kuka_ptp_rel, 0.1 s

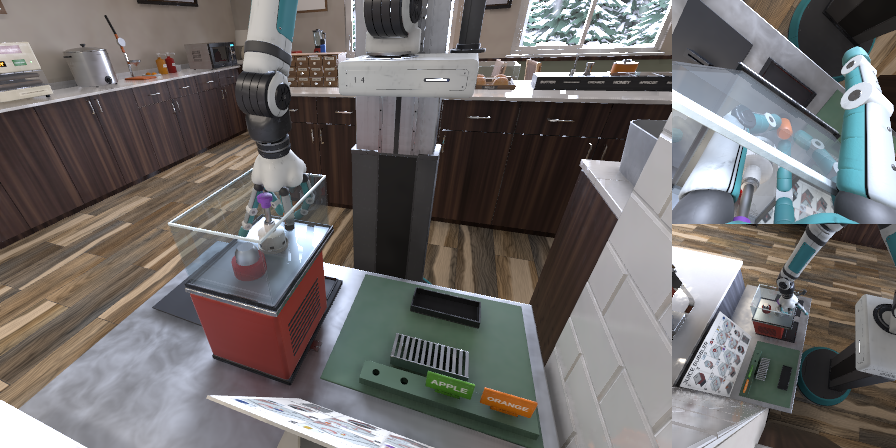R joints 14 42 115 -10 32 -77, 469 -120 245, -16 -5 -99, 30 95 -10, 24, tips 0 -19 145, 96 -31 142, 12 17 145, -11 17 145, -96 -31 143. Torso joints 847. Base. Camera 976 197 576, -79 -32 -53, -35 93 -4

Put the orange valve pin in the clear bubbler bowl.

PTP_REL {A1 0.00, A2 -1.89, A3 0.60, A4 0.31, A5 1.26, A6 -0.38}
